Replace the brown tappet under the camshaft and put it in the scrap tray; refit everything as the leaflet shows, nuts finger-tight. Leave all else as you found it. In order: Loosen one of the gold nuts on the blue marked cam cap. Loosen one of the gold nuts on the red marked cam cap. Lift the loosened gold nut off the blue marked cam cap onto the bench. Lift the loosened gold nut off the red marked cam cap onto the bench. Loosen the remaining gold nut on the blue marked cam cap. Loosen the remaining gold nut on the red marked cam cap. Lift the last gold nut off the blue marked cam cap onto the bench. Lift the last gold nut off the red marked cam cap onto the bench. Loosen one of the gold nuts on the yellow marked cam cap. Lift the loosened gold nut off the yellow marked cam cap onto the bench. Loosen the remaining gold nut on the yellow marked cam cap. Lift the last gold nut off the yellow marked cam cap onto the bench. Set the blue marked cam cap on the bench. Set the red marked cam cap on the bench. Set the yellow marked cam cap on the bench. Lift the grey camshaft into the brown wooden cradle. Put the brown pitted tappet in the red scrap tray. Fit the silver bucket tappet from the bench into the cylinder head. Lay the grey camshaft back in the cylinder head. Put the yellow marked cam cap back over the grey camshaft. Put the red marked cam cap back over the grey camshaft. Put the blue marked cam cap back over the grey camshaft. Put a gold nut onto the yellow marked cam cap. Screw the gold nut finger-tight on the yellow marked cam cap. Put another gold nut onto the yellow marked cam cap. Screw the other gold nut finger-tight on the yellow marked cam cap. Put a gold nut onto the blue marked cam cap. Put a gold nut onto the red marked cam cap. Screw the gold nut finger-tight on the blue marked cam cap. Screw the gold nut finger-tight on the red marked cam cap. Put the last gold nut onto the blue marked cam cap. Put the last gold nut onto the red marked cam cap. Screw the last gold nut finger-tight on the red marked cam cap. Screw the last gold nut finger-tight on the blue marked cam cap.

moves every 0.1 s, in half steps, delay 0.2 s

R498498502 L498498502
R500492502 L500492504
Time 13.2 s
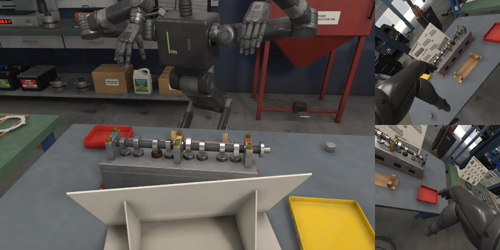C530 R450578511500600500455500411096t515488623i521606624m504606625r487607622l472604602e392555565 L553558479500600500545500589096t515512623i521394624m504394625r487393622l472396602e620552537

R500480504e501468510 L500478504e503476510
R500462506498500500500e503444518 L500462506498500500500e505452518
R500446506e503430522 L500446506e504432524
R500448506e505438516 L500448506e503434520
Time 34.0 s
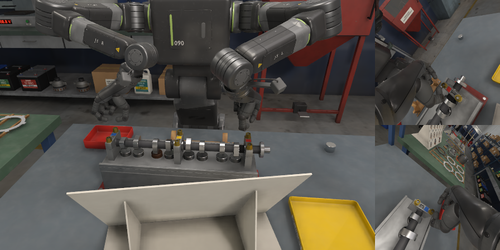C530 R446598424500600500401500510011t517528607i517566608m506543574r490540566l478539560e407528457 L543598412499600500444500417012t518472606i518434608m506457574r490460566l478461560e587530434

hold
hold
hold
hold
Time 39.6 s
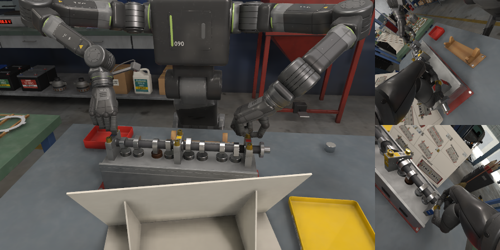C530 R446606423500600501520501402002t518534606i519558608m506545562r490542556l478542551e380527487 L543606411501600500595499469002t518466606i519442609m506455562r490458556l478458551e618535451

R503498504500450500500 L502498502500448500500
R502498502500452500500e505488495 L502498502500452500500
R502500502500450500500e494528499 L502498502500450498500e506470513
R502498502500444500500e486558502 L502500502500446498500
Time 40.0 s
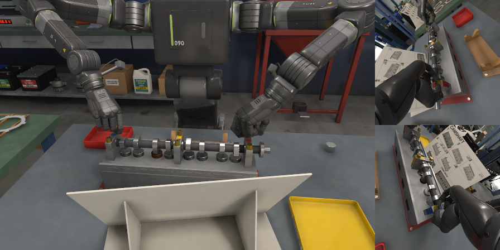C530 R446606423500600500564500423002t518534606i519558608m506545562r490542556l478542551e381520488 L544606411500600500598500519002t518465606i519442609m506455562r490458556l478458551e624532458

R502498502500440500500 L502500502500442500500e506482511
R503498504500438500500 L503500504500440500500e512514513
R505498503500434500500 L503500504502434500500e516534510
R505498503500428500500e514538468 L503500504502428500500e506526501
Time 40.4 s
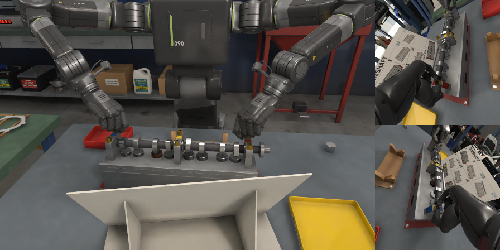C530 R446606423500600500588500453002t518534606i519558608m506545562r490542556l478542551e379528488 L544606411500600500585500553002t518465606i519442609m506455562r490458556l478458551e626528461

R503498504500422500500 L503500504500422500500t504482488r500499499
R503498504500414500500 L503498504500412498500
R503498504500402500500e547510433 L503498504500400498500
R503498506500394500500 L501498504500392500500
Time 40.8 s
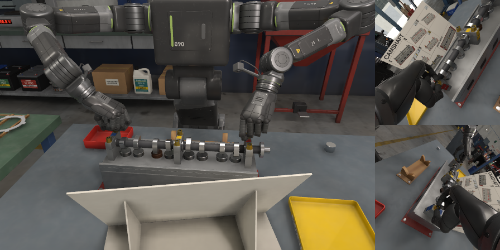C530 R447606423500600500600500493002t518534606i519558608m506545562r490542556l478542551e381535482 L544606411500600500556500583002t518465606i519442608m506455562r490458556l478458551e627532462

R503498506498388500500 L501498504500388500500
R501498506498388500500e569506428 L499498504500388498500
R501498506500388502500 L499498504500386498500
R501498506500388502500e569492444 L498498502500386498500e406518436
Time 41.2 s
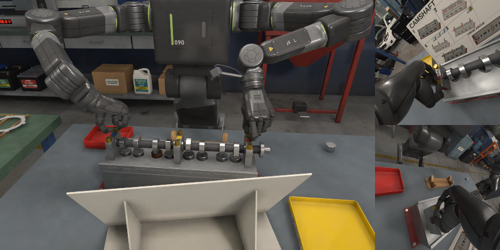C530 R447606423501600500574500567002t518534606i519557608m506545562r490542556l478542551e392538468 L545606412499600500479499598002t519466606i519443608m506455562r490457555l478458551e617534451

R499498506498388502500 L498498502502386498500e406494446
R499498506498388502500 L498498502504386497500e405460454
R499498504498388502500 L498498502502388498500e413448468
R499498504500416502500 L498498500502416498500e439462480
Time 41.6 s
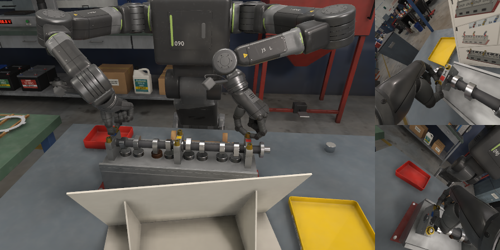C530 R448606424501600500507500600002t518534606i519557608m506545562r490542556l478542551e405537458 L545606412499600500417500556002t519466606i519443608m506455562r490457555l478458551e600537438

R498498502498458502500 L500498500500456500500
R498498502498488502500 L500498500
hold
L500498500502500500500
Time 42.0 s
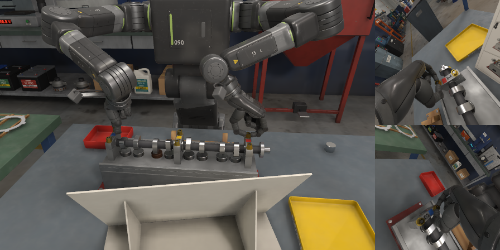C530 R447606424501600500461500592002t518534606i519557608m506545562r490542556l478542551e411534454 L544606413500600499401500512002t519466606i519443608m506455562r490457555l478458551e588529434

Rt500512493i502487491r500501500 Lt501487493i502513492
R500498500498504500500t500503498i500496498r500501500 L500498500502504500500t500497499i500503499
R500498500498514500500t500499500i499501500r500499500 L500498498502512500500t500501500i499499500
R500498500500534500500t500498500i498502500r500499500 L502498498502532500500t501502500i497498500
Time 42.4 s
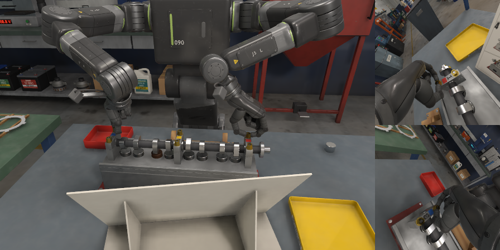C530 R447606424500600500461500592002t518534606i520557608m506545562r490542556l478542551e411534454 L544606413500600500401500512002t518466606i521443608m506455562r490457555l478458551e588529434

R500498500500558500500t501497500i500502500 L502498500502556500500t501503500i499498500e524480511
R500500500498586500500t500497500i500502500 L504498501500586500500t501503500i500497499
R500498500498608500500t500495500i500506499m500499503r500499502l500499501e452512531 L502498502500610500500t500505500i499494499m500501503r500501502l500501501
R500496500500618500500t499498500i499506499m500499506r500499504l501497503 L502496502500620500500t499504500i499495499m500501506r500502506l501502505e576480542
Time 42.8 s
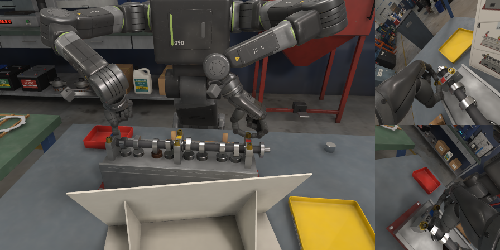C530 R447606424500600500488500599006t518532606i519560609m506545562r490542556l478542551e409536455 L544606412500600500408500539006t519469606i519441609m506455562r490457555l478458551e590528435

R500496498500622500500i499504499m500500507l500499504 L500498502500622500500i499497500m500500507r500501505l500501504
R500498498500622498500t500501500i499500500m500500506r500500506l501499503e428500564 L500496500500622502500t499499500m500500506r500501503l501502504e604510568
R498500500500622498500t500501500m500500505r500500505l501500506 L500500500500620500500t500497500m500500505r500501505l500501504
R496498501498620500500m500499504e428492581 L502498498500620500500m500501505r500501505l501501504
